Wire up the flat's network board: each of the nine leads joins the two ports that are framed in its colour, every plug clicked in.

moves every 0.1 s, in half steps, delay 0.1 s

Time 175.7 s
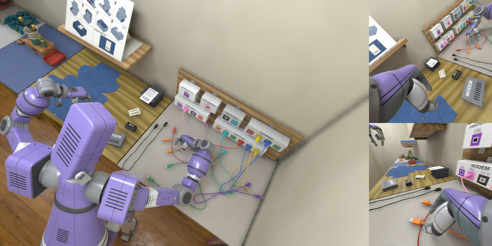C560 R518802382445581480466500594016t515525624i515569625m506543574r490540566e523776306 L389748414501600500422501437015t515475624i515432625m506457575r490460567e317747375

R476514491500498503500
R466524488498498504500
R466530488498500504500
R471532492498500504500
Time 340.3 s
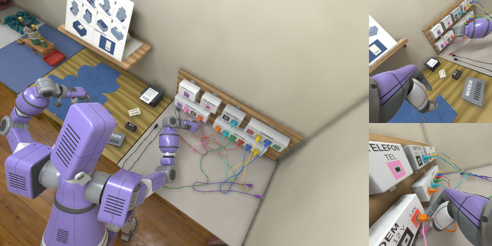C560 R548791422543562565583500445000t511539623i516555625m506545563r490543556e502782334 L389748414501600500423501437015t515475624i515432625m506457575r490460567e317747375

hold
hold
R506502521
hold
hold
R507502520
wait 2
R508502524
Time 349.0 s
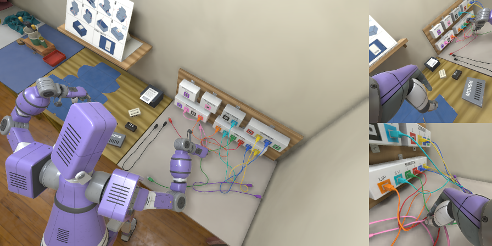C560 R556803379522587544590500456000t515540625i516554626m506545563r490543556e515785297 L389748415501600500423501437015t515475624i515432625m506457575r490460567e317747375

R478498474500496500500
R483500480
R489500488
hold
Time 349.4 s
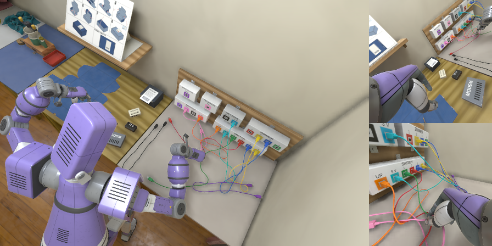C560 R552803374521587545591500458000t515540625i516554626m506545563r490543556e515785291 L389748415501600500423501437015t515475624i515432625m506457575r490460567e317746375

hold
hold
hold
hold
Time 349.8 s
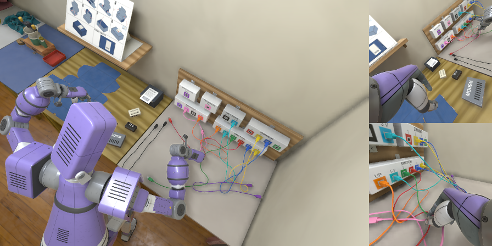C560 R552803374521587545591500458000t515540625i516554626m506545563r490543556e515785291 L389748415501600500423500437015t515475624i515432625m506457575r490460567e317746375

hold
hold
hold
B497502500
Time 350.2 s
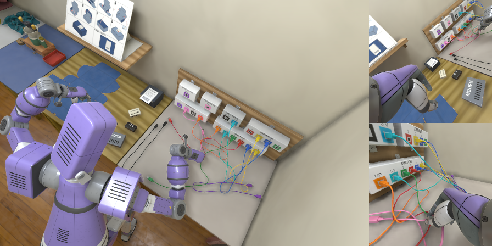C560 R552803374521587545591500458000t515540625i516554626m506545563r490543556e515785292 L389748415501600500423501437015t515475624i515432625m506457575r490460567e317746375

B490509500
B480518499
B473524499
R495494496502500499500 B473524499
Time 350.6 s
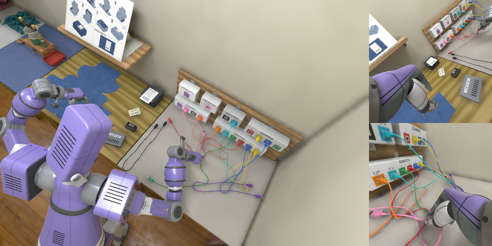C560 R544803369521587545591500458000t515540625i516554626m506545563r490543556e507785286 L382748410501600500423500437015t515475624i515432625m506457575r490460567e310746371

B477520499
B488510499
hold
hold
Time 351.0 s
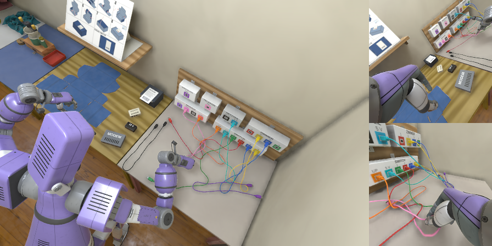C560 R537802363521587545591500458000t515540625i516554626m506545563r490543556e500785281 L374748405501600500422501437015t515475624i515432625m506457575r490460567e303746366

hold
hold
hold
hold
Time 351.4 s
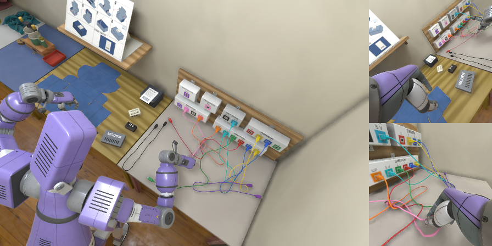C560 R538803364521587545591500458000t515540625i516554626m506545563r490543556e501785282 L375748405501600500422501437015t515475624i515432625m506457575r490460567e303746366

hold
R496500491
R490502480
R483504468
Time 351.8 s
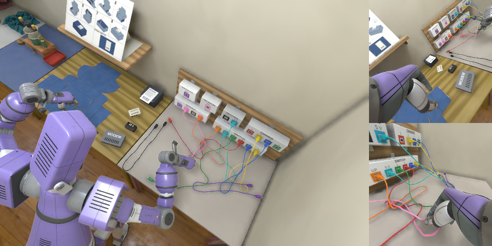C560 R538803363521587545591500458000t515540625i516554626m506545563r490543556e501785281 L375748406501600500422500437015t515475624i515432625m506457575r490460567e303746366

R479504458
R475506454
R476506455
R479506458e492494456
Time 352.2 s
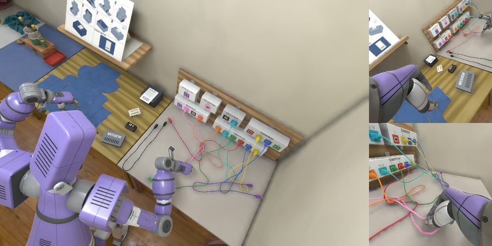C560 R533804354521587545591500458000t515539625i516554626m506545563r490543556e498786271 L375748406501600500422501437015t515475624i515432625m506457575r490460567e303746366

R482504463
R487502472
R489504478
R493502488
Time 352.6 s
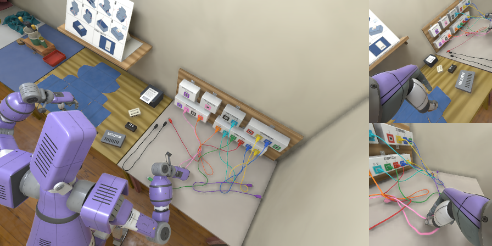C560 R530805347521587545591500458000t515539625i516554626m506545563r490543556e496785264 L375748406501600500422500437015t515475624i515432625m506457575r490460567e303746366

hold
hold
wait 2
R500498497500498500500
R502494496
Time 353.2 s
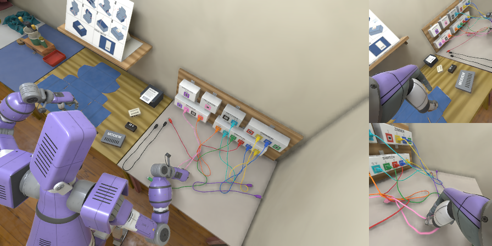C560 R529805347521587545591500458000t515539625i516554626m506545563r490543556e496785264 L375748406501600500422500437015t515475624i515432625m506457575r490460567e303746366

R502492493
R502490493
R505490494500498500500
R505490494
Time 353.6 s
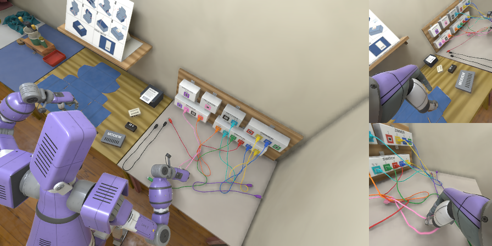C560 R530803346521587545591500458000t515539625i516554626m506545563r490543556e496784262 L375748406501600500422501437015t515475624i515432625m506457575r490460567e303746366

R504490495500498500500
R504490495
R504490495500498500500
R504490492
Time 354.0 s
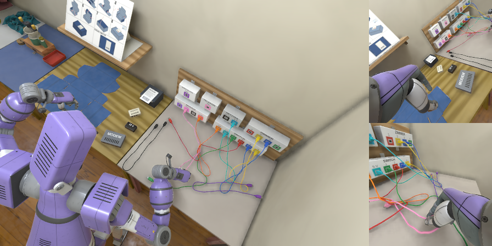C560 R531801345520587546591500460000t515539625i516554626m506545563r490543556e497783261 L375748406501600500422501437015t515475624i515432625m506457575r490460567e303746366

R504490492
R505490494500498500500
R504490495
R504490495
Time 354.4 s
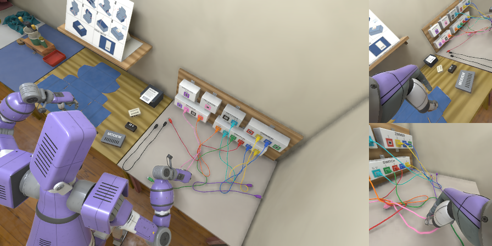C560 R532799344519587546592500461000t515539625i516554626m506545563r490543556e497782260 L375748406501600500422500437015t515475624i515432625m506457575r490460567e303746366

R502490493
R505490494500498500500
R505490494e508490491
R505490494
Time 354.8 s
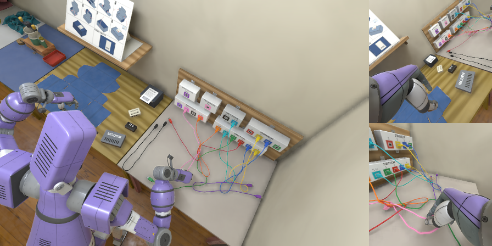C560 R533797343519587546592500461000t515539625i516554626m506545563r490543556e497782259 L375748406501600500422500437015t515475624i515432625m506457575r490460567e303746366

R504490492500498500500
R502490493
R502490493
R505490494
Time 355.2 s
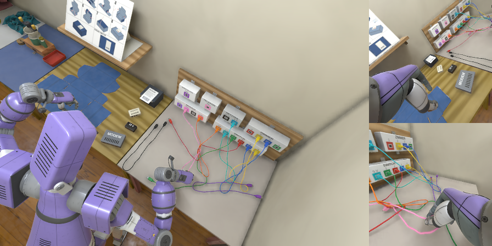C560 R534795341518587547593500463000t515539625i516554626m506545563r490543556e499780257 L375748406501600500422501437015t515475624i515432625m506457575r490460567e303746366

R505490494500498500500
R504490495
R504490495500498500500
R505490494
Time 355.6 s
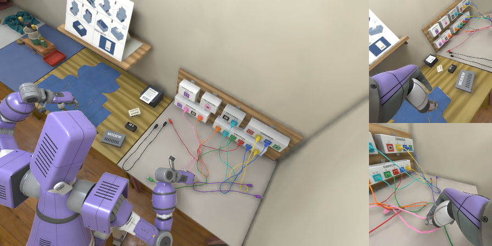C560 R535793340518587547593500464000t515539625i516554626m506545563r490543556e499779256 L375748406501600500422501437015t515475624i515432625m506457575r490460567e303746366

R505490494
hold
R500498497
hold
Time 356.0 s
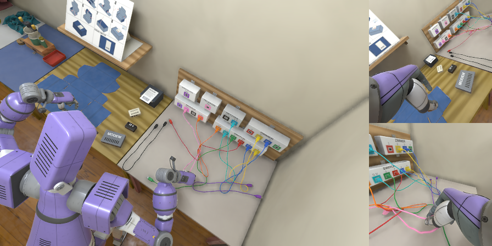C560 R536792339518587547593500464000t515539625i516554626m506545563r490543556e499779256 L375748406501600500422500437015t515475624i515432625m506457575r490460567e303746366

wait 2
R504508499500498500500
R510518497500496500500
R516528495500494500500
R522534496500492500500
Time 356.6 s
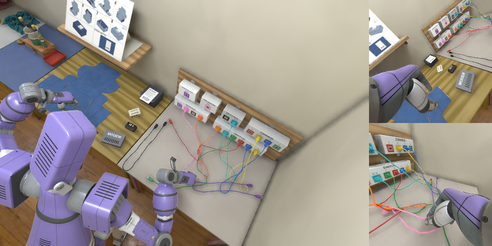C560 R537794339517587547594500466000t515539625i516554626m506545563r490543556e497779254 L375748406501600500422501437015t515475624i515432625m506457575r490460567e303746366

R525540496500492500500e488496477
R525540496500492500500e490496477
R522536496500492500500
R518532497500492500500
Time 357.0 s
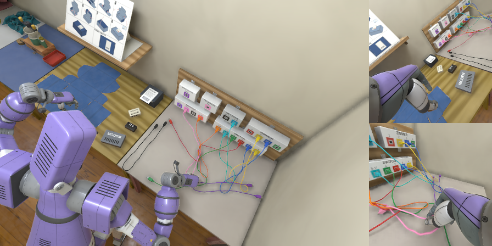C560 R542802338514587548596500471000t515539625i516554626m506545563r490543556e495779250 L375748406501600500422500437015t515475624i515432625m506457575r490460567e303747366

R515524496
R510518497500498500500
R506510498
hold
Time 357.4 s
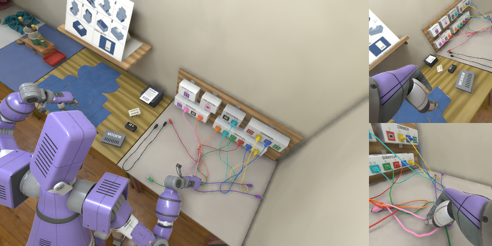C560 R544806338513587548597500474000t515539625i516554626m506545563r490543556e494779249 L375748406501600500422501437015t515475624i515432625m506457575r490460567e303746366

hold
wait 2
R500510503
R502518506i503485495
R501516504t500507497i501493497m500499503r500499502
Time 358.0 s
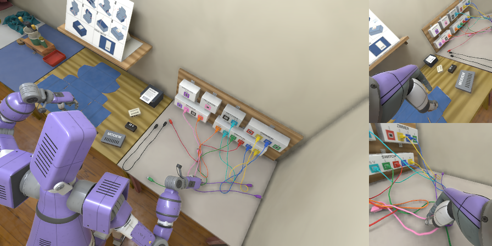C560 R545808338513587548597500474000t515539625i516554626m506545563r490543556e494780250 L375748406501600500422501437015t515475624i515432625m506457575r490460567e303746366

Rt500492499i499509500m500498507r500499505
R500500500t499483499i498520500m500499507r500498509
Rt500481499i499523499m500500506r500498508
Rt500487500i499515499m500500502r500499505
